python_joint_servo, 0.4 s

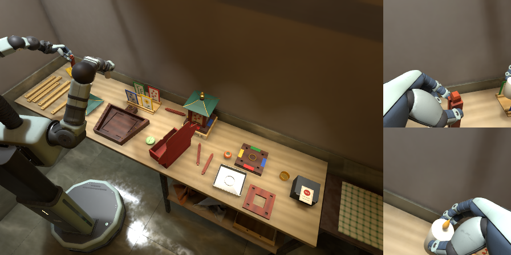R joints 154 18 17 104 18 -5 26, 599 -184 290, 22 43 -88, 89 -46 0, 29, tips 13 16 105, 20 57 105, 5 58 105, -8 36 47. L joints 135 22 62 85 37 -19 1, 585 1 371, -5 -59 -81, -100 3 4, 8, tips 12 -23 105, 13 -51 105, 5 -37 60, -8 -34 52. Torso joints 730. Base. Camera -478 -798 1204, 61 4 -79, 11 -99 3
right.servo_j([2.685, 0.310, 0.290, 1.816, 0.312, -0.087, 0.449])
right.gripper.move(0.029)
right.move_thumb(0.013, 0.016, 0.105)
right.move_index(0.020, 0.057, 0.105)
right.move_middle(0.005, 0.058, 0.105)
right.move_ring(-0.008, 0.036, 0.047)
left.servo_j([2.365, 0.392, 1.074, 1.479, 0.638, -0.340, 0.025])
left.gripper.move(0.008)
left.move_thumb(0.012, -0.023, 0.105)
left.move_index(0.013, -0.051, 0.105)
left.move_middle(0.005, -0.037, 0.060)
left.move_ring(-0.008, -0.034, 0.052)
torso.move(0.730)
base.move(0.000, 0.000, 0.000)

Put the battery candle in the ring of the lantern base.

right.servo_j([2.761, 0.329, 0.292, 1.841, 0.304, -0.149, 0.413])
right.gripper.move(0.014)
right.move_thumb(0.014, 0.037, 0.100)
right.move_index(0.019, 0.047, 0.102)
right.move_middle(0.005, 0.047, 0.101)
left.servo_j([2.364, 0.391, 1.073, 1.476, 0.637, -0.341, 0.025])
left.gripper.move(0.000)
left.move_thumb(0.013, -0.027, 0.104)
left.move_index(0.014, -0.047, 0.104)
left.move_ring(-0.009, -0.034, 0.052)
